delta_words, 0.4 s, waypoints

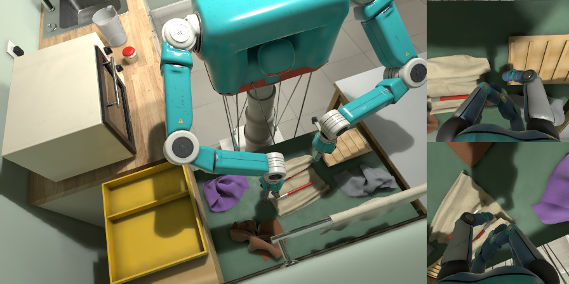R 87 959 296, 1 100 0, -39 1 92, 27, tips 0 -20 123, -17 0 78, 0 20 123, 11 0 101. L 290 956 430, 0 100 -1, 48 0 88, 28, tips 0 19 120, -18 0 77, 0 -23 123, 11 0 98. Base. Camera 1773, -12 88 46, 99 14 0

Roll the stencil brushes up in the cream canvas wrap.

R left 5 down 3 away 12 tipaway 0 open 1t500500500i500500501m500500500r503500497 L left 3 down 3 near 16 ccw 25 close 1t500500500i500500502m500500500r504500495 B500500500
